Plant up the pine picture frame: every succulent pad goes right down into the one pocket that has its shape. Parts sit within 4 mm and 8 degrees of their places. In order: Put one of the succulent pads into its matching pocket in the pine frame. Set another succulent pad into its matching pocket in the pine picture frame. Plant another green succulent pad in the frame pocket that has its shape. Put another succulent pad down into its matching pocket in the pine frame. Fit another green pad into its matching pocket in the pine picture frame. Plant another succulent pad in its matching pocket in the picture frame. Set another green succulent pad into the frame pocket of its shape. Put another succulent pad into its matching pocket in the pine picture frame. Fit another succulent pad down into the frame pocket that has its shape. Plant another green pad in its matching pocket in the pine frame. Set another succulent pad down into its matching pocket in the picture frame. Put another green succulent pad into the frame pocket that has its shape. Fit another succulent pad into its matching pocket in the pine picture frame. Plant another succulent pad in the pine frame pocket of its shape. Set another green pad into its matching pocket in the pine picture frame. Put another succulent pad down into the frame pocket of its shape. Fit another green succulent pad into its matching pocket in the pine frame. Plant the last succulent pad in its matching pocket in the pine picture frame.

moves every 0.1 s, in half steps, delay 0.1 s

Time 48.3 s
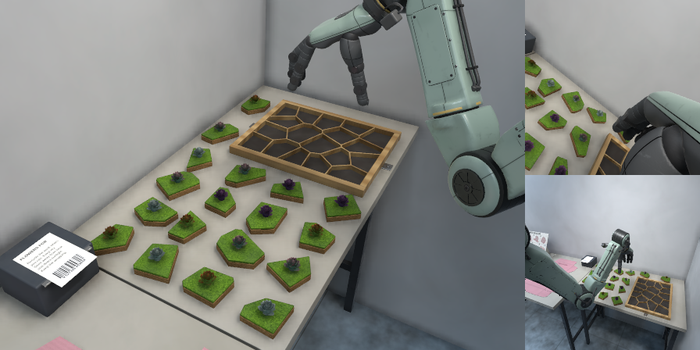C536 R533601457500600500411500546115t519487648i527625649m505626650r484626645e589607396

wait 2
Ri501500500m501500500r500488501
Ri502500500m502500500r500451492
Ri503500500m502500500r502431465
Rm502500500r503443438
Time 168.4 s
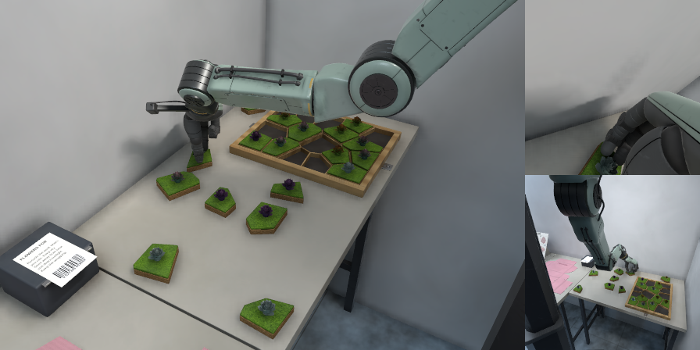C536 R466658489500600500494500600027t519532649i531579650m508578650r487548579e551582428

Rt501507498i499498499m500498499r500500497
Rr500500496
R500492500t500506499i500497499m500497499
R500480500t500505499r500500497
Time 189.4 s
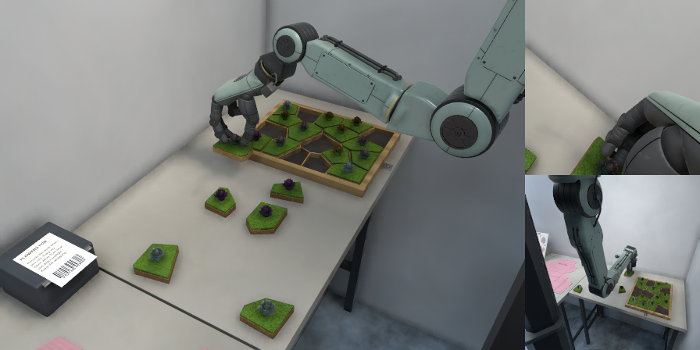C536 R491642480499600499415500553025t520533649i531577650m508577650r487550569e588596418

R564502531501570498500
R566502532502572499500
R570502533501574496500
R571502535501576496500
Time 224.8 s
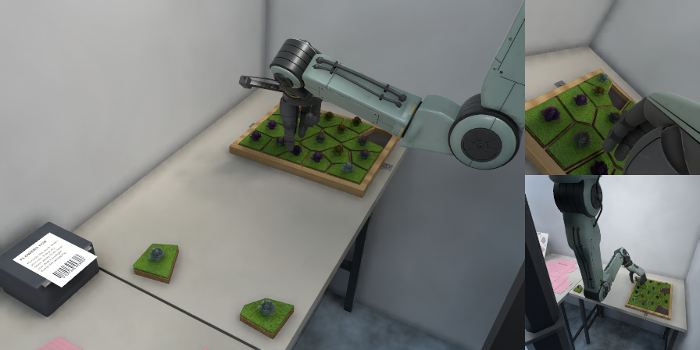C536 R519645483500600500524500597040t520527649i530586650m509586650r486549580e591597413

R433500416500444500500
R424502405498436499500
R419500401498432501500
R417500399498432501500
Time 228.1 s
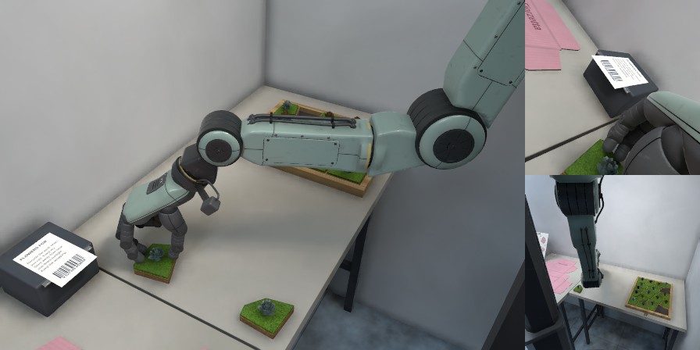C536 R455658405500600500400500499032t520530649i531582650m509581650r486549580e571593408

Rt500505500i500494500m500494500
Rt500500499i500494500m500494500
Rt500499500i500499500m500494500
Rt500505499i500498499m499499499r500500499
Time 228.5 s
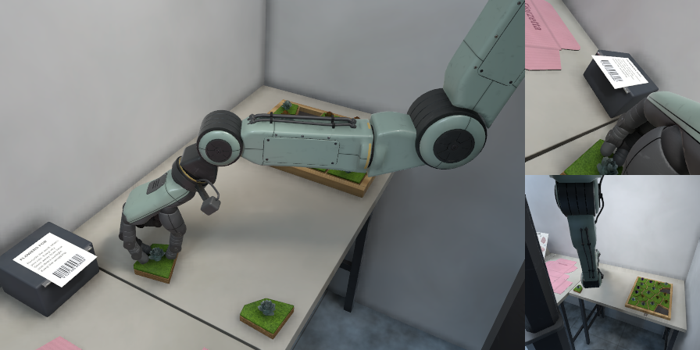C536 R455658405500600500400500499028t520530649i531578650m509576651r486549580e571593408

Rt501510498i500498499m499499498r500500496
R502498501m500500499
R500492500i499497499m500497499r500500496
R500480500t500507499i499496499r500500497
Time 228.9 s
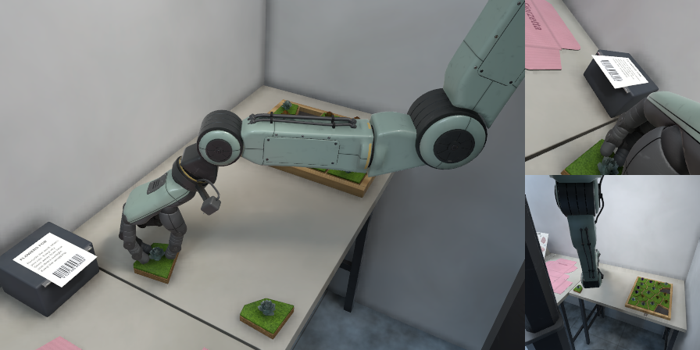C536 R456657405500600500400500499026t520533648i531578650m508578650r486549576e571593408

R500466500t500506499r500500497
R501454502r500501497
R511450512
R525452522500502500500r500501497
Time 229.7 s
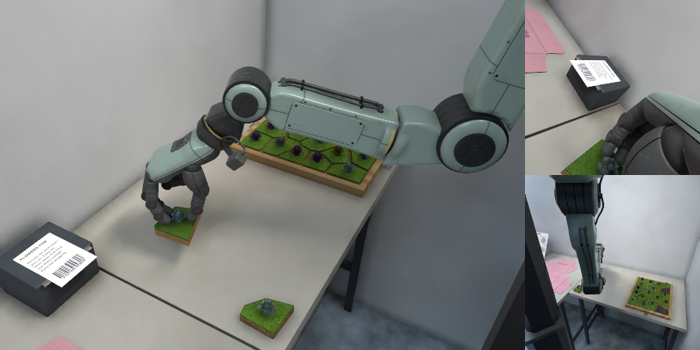C536 R473642421500600500400500505026t520533649i531578650m508577650r486550570e585596410

R599500589500510500500
R601502588501510498500
R601502588501510498500
R599502589501510498500
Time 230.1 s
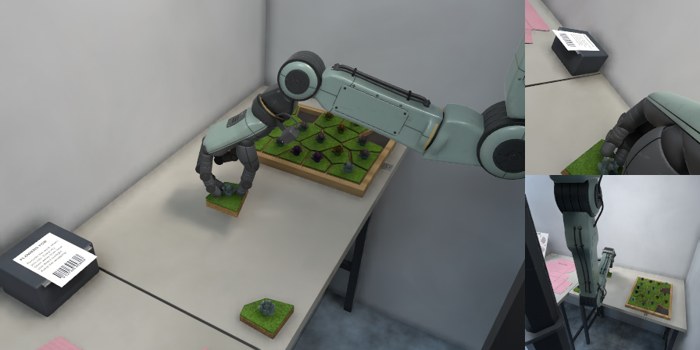C536 R492642438499600499401499512026t520533649i531578650m508577650r486550570e602598407

R596502586501510498500
R592502583503510497500
R587502580503510497500
R584502577501510498500
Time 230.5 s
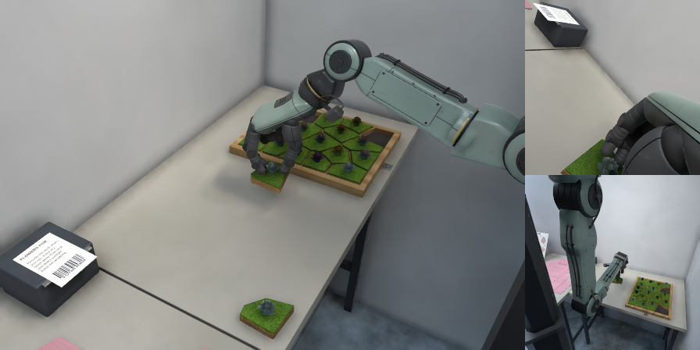C536 R513642456499600500402499519025t520533649i531578650m508577650r486550570e609597401

R584502575501508498500
R584502575501508498500
R584502577501510498500
R586502577503510497500
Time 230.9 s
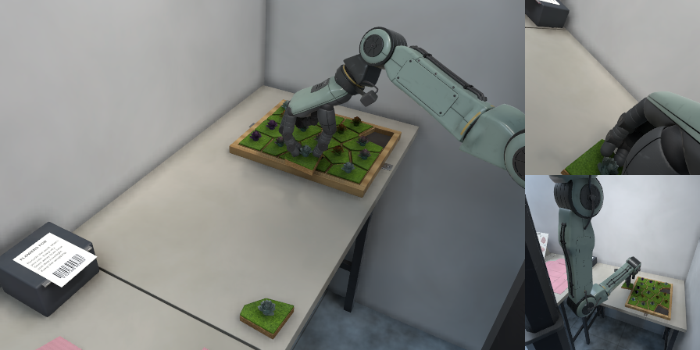C536 R531642472499600499403499525025t520533649i531578650m508577650r486550570e607597398

R585500579503508497500
R588500582501508498500
R594502586501510498500
R597502587501512498500
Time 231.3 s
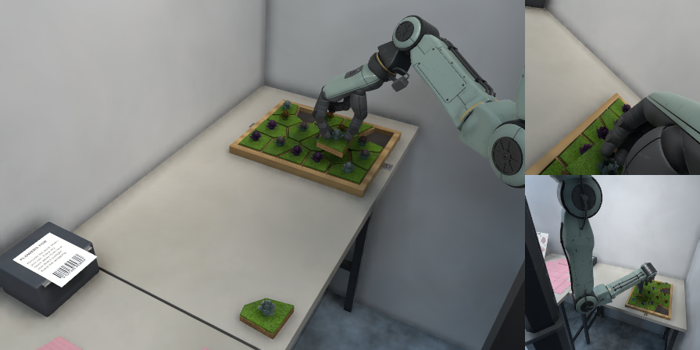C536 R551642490499600500405499532025t520533649i531578650m508577650r486550570e602598402

R599500589501512496500t499506499r500501500
R592500583501510496500
R582502574501508498500
R564506558501506498500
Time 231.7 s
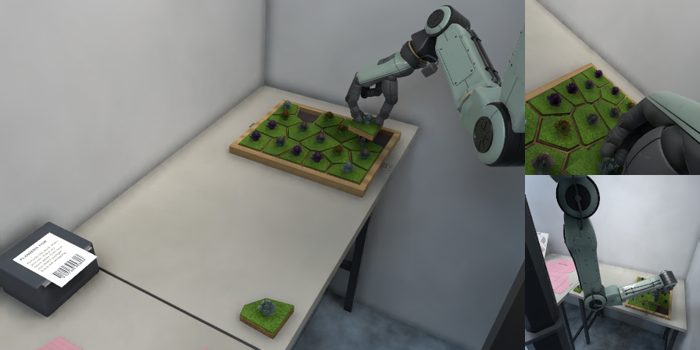C536 R571642507499600500408499539026t519533649i531577650m508577650r486551570e601597415

R543512540
R521520521501502498500
R508528509501502498500
R502530501
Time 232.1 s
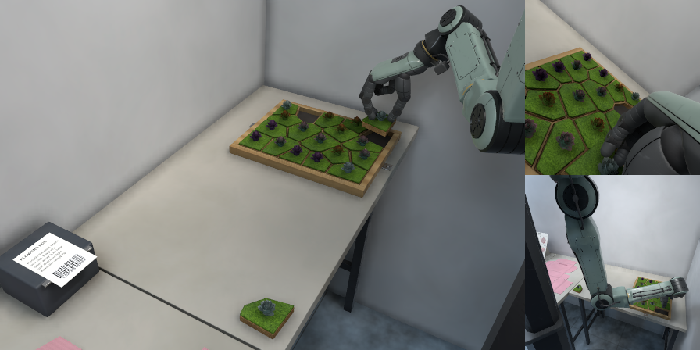C536 R577647513499600500409499540026t519533649i531577650m508577650r486551570e602597420

R501524498
R500512500
R500504500
hold
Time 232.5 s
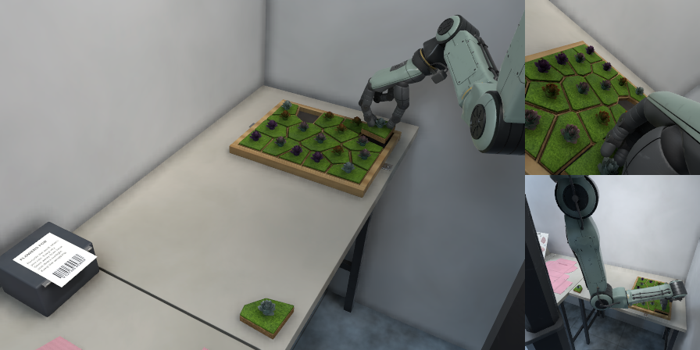C536 R577650513500600500409500541026t519533649i531577650m508577650r486551570e602597420

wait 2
R498502499500498500500
R498506499500496500500
R500508500500496500500
R500510500
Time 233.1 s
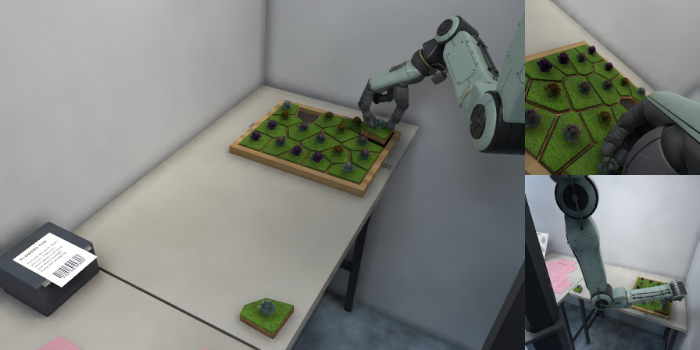C536 R577651513500600500408500539026t519533649i531577650m508577650r486551570e602597420

R500510500
R500510500
R500510500
R500510500
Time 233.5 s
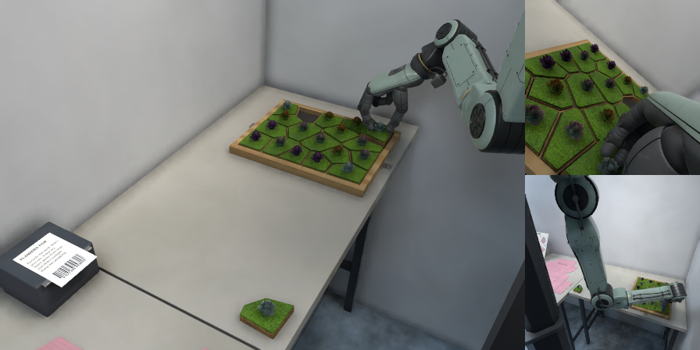C536 R577653513500600500408500538026t519533649i531577650m508577650r486551570e602597420

R500510500
R500512500
R500510500
hold
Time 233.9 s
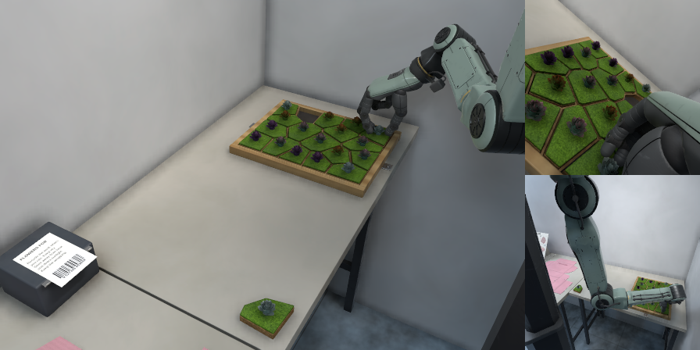C536 R577656513500600500408500538026t519533649i531577650m508577650r486551570e602597420

R500500500
hold
hold
Rt501507499
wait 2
Rt501505499i499497499m500498499
Rt500501500i500499500m500499500
Rt500499500i500501500m500501500
hold
Rt500499500i500501500m500501500
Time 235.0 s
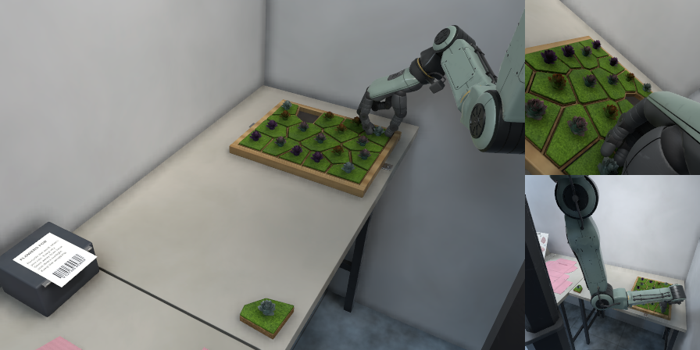C536 R577656513500600500408500538029t519531649i531579650m508579650r486551570e602597420

Rt500499500i500501500m500501500
Rt500496500i500503500m500503500
Rt500493500i500506500m500507500r500499503
Rt500496500r500499506
Rr500498507
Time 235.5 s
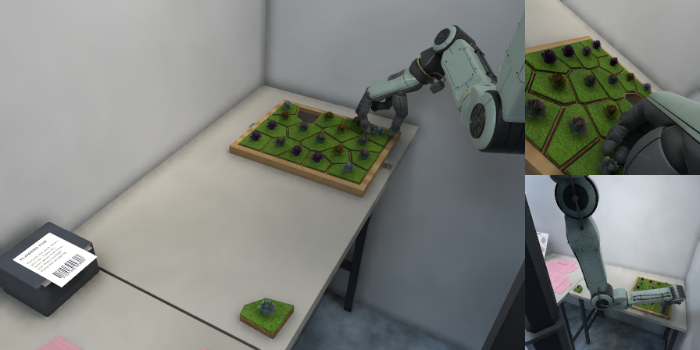C536 R577656513500600500408500538040t519526649i531584650m508584650r486550573e602597420

Rr500499506
Rm500501500
R500498500t501501500r500500502
R500488500m500501500
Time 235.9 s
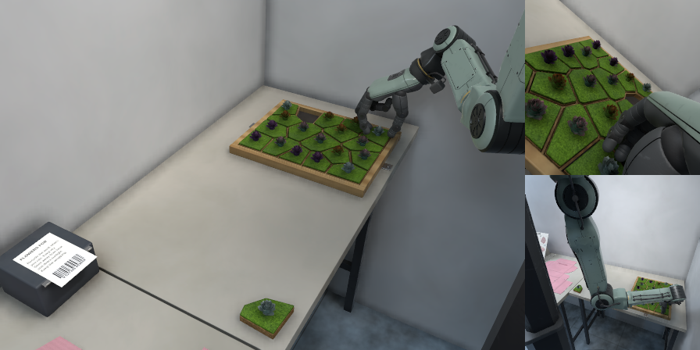C536 R577656513500600500408500538040t519526649i531585650m508585650r486549579e602597420

R500478500
R499466498r500500501
R497460495500498500500
R492464485500492500500
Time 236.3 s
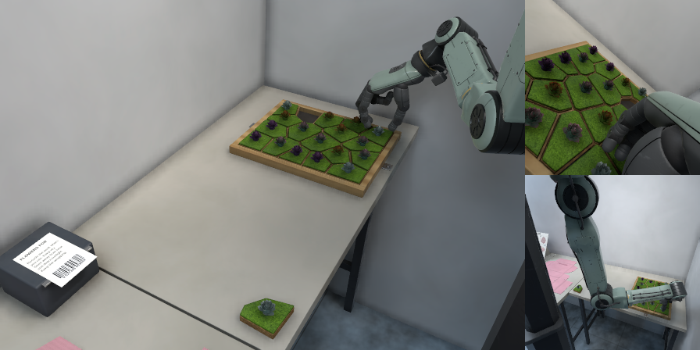C536 R577649512500600501407500538040t520527649i531585650m508586650r486549580e602597420

R484474468498486499500
R471488443498474499500
R457498421500464500500
R446500399500454500500
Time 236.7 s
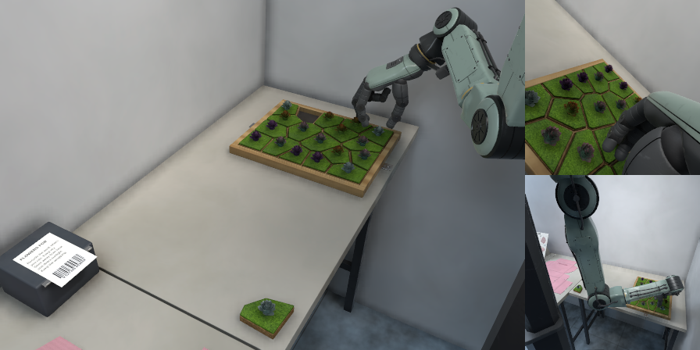C536 R570645501500600500402500520040t520527649i531585650m508586650r486549580e601597414

R441500387499448502500
R440500384498446501500
R440500384498446499500
R438502384498446501500
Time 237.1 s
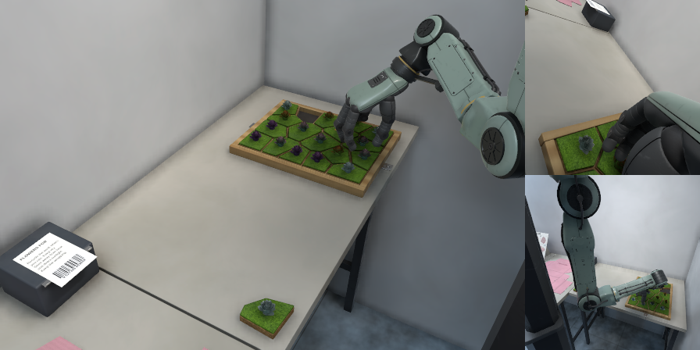C536 R557645475501600501402501480040t520527649i531585650m508586650r486549580e602598402

R440502384498446501500
R445500390498450501500
R448500399498454501500
R450502406497456503500
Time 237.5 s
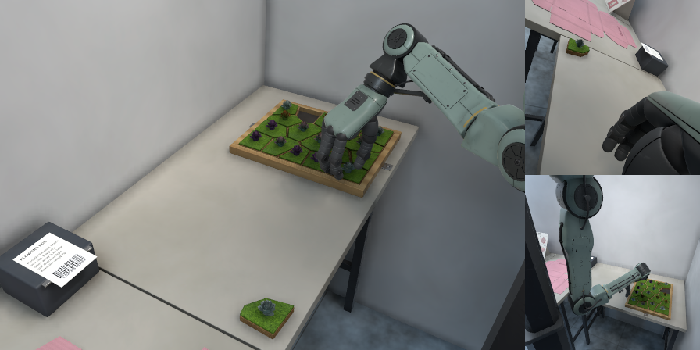C536 R545645451501600501417502444040t520527649i531585650m508586650r486549580e607597397

R451500411497458503500
R453500411498460501500
R455500412498460501500
R454500414498460501500
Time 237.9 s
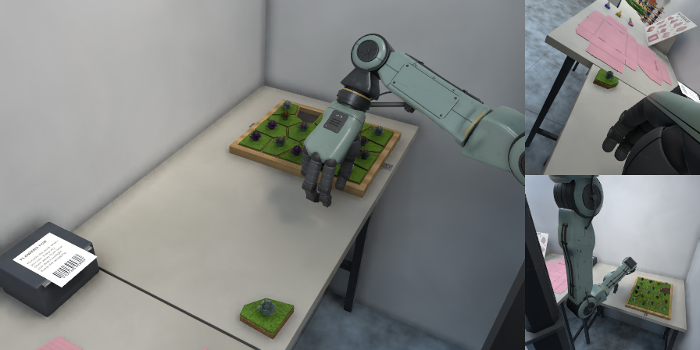C536 R534645431501600501439502421040t520527649i531585650m508586650r486549580e610597399

R454500414498462501500
R453500413496462501500
R453500413496460501500
R453500413498458501500
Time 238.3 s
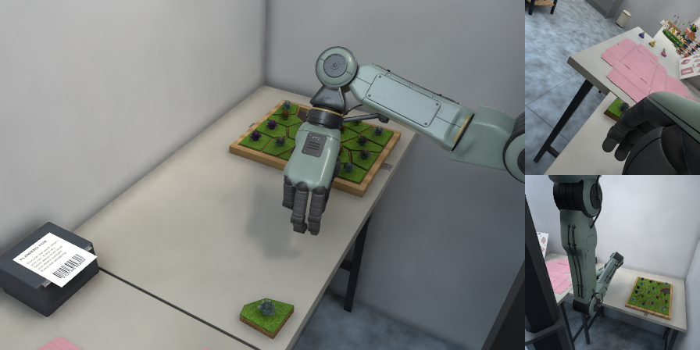C536 R525645412501600501465501406040t520527649i531585650m508586650r486549580e606598405

R450500408498458501500
R447502405498458501500
R446504399496454501500
R446506399496454501500
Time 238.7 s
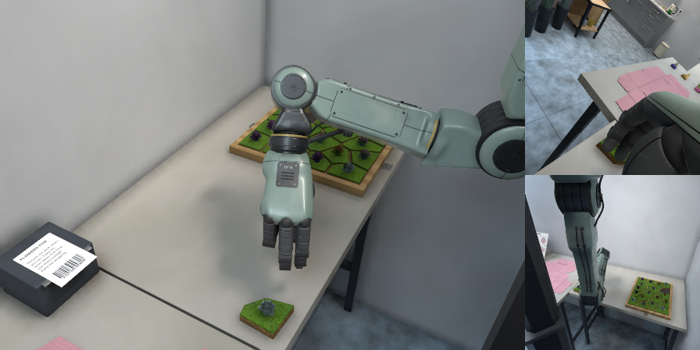C536 R512646388501600501503501400040t520527649i531585650m508586650r486549580e593597409

R454510416498462501500
R464512437498472501500
R480512463498484501500
R491508483498494501500
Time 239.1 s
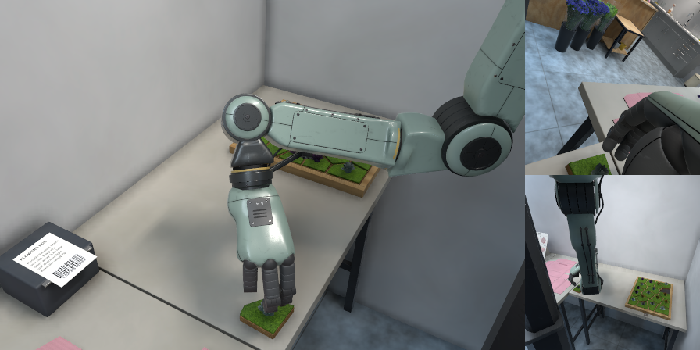C536 R506648377501600501521501402040t520527649i531585650m508586650r486549580e580595407

R495504494498498501500
R498500499
hold
hold
